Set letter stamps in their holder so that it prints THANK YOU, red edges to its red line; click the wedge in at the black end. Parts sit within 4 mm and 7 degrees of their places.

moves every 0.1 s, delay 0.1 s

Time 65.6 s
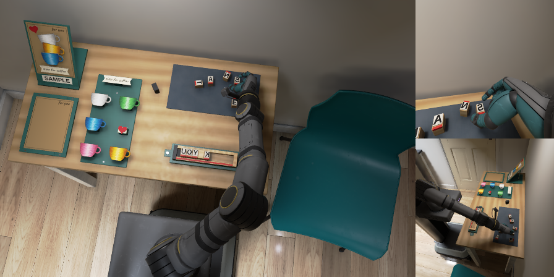C575 R527799381449578537560501580020t512516604i512562605m505536562e524725274

R507506512501482500500
R504504507501487500500
hold
hold
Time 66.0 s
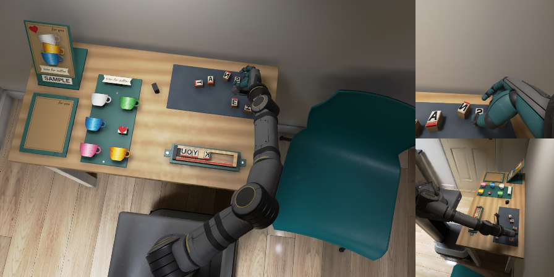C575 R529801384445578530548500588020t512516604i512562605m505536562e530735275

hold
hold
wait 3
R488501507
R478502513500499500500
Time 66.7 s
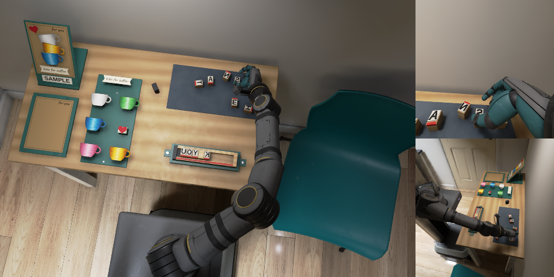C575 R527801385444578530547500588020t512516604i512562605m505536562e530735275

R474505515
R479507511
R488510506
R494513503
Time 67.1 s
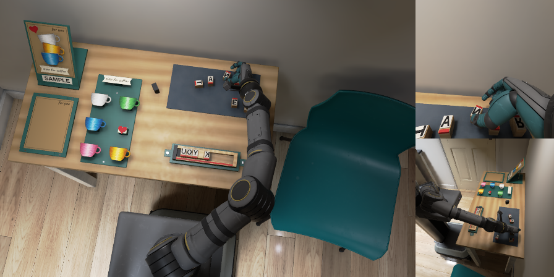C575 R520803388444578529547500588020t512516604i512562605m505536562e527736279

R498515501
R500514500t500502500i500498500
R501510500t500505500i500496500
Ri500496500
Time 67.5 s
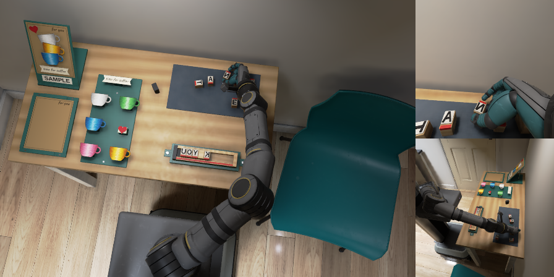C575 R520807388444578529547500588018t513518604i513561605m505536562e528739280

R500502500t500504500i500496500
Rt500504500i500495500
hold
R500500500t500501500i500498500
Rt500506498i501493498m500500498
Rt501511497i502488496m500500497
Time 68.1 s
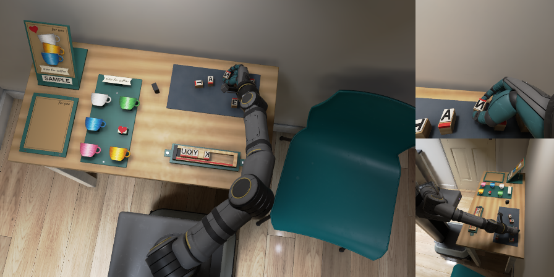C575 R520808388444578529547500588012t513522604i513557605m505536562e528739280

R500494500t501512497i502487496
R500482500t501513497m500500497
R500471499500502499500m500500497
R499467496500507500500
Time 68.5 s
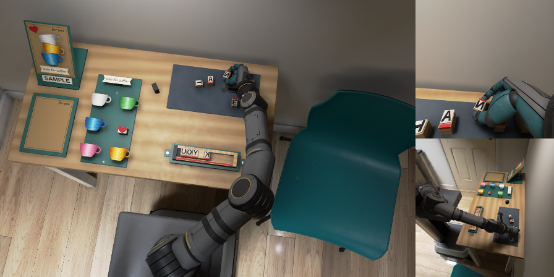C575 R520805388444578530547500588011t513522604i513556605m505536559e527736280

R497472492500513500500m500500497
R497481488500518500500
R496490483500522500500
R496496479500524500500m500500498
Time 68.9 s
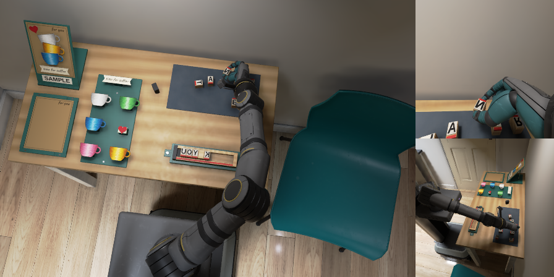C575 R519796386450578538560500580011t513522604i513556605m505536556e519723277

R495499476500525500500
R495499475499525500500
R495499475499525500500m500501499
R495499476500525500500e450477501
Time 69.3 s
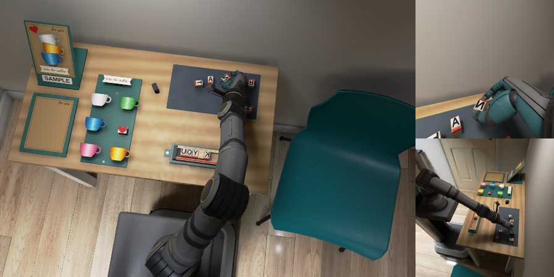C575 R518796379462578550580500560011t513522604i513556605m505537554e504711278

R495499476500526500500e454483500
R495499476500526500500
R495500476499525499500
R494500476499525499500
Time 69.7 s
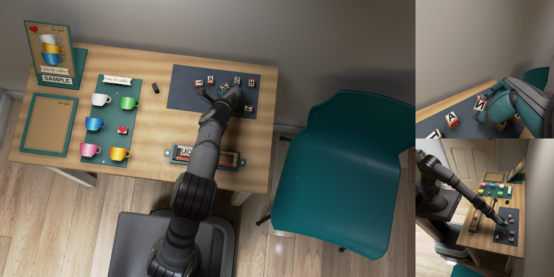C575 R517795371478577560594500534012t513522604i513556605m505537553e490705277

R494501477499525500500
R494501477499525500500
R493502477499525500500
R493502477499525500500
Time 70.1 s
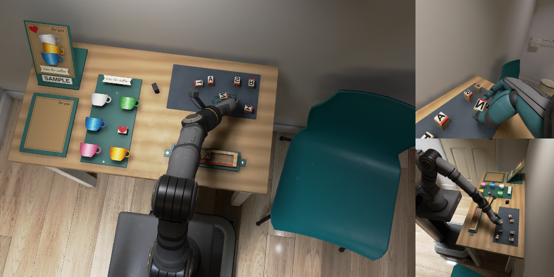C575 R515795362499577563600500501012t513522604i513556605m505537553e483704276

R493501477499525500500
R494501478500525500500
R494500478500525500500
R494501478500525500500
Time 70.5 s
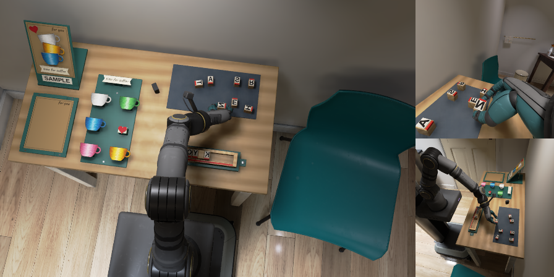C575 R513796354518577561596500472012t513522604i513556605m505537553e481704277

R494500478499525500500
R495500479499525500500
R495500479500525500500
R494500479500525500500
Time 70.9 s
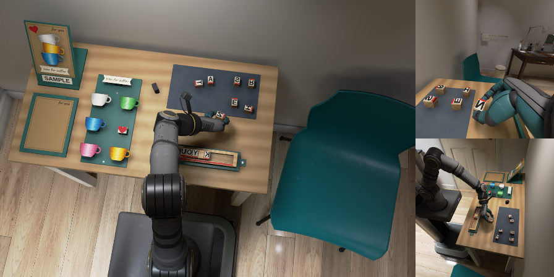C575 R512796347532578554586500449012t513522604i513556605m505537553e479706279

R495500479500525500500
R495500480500525500500
R496500480500525500500
R495500479500525500500
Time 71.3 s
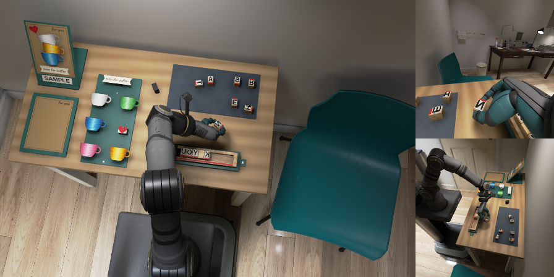C575 R510796339548577541564500424012t513522604i513556605m505537553e478708282

R496500479500525500500
R496500480500525500500
R496500480500525500500
R496500480500525501500t502513496m500500499
